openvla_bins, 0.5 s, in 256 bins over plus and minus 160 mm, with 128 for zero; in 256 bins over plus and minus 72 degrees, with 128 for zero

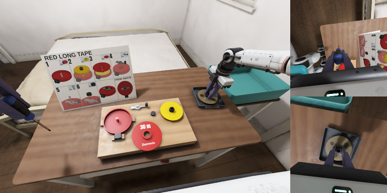R 379 -10 708, 0 64 76, 16 75 -64, 25. L -378 42 360, 0 64 76, -19 -75 63, 29. Base. Head -8 50. Camera 1348, 0 -64 -77

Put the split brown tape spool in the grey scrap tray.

128 128 129 128 128 128 83 128 128 128 128 128 128 42 128 128 128 128 128
